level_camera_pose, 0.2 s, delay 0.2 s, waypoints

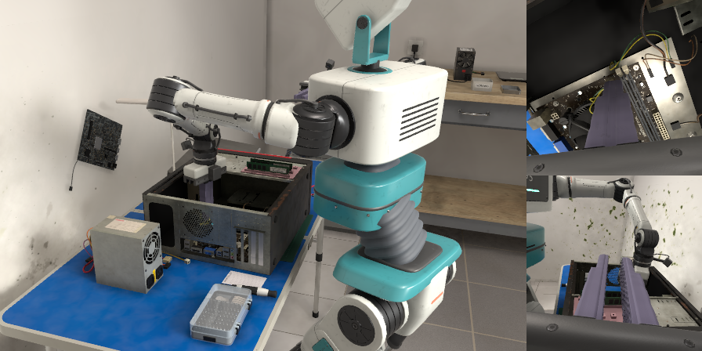R 124 385 1602, -50 0 -87, -87 0 50, 16. L -155 671 1346, 0 100 0, 59 0 80, 0. Base. Camera 739, 0 38 93, 100 -1 0
R531596650450500413413500550016 L461668586500600500559500580000 B500500500

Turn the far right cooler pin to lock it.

R531596650451500413413500549016 L462668585500600500561500580000
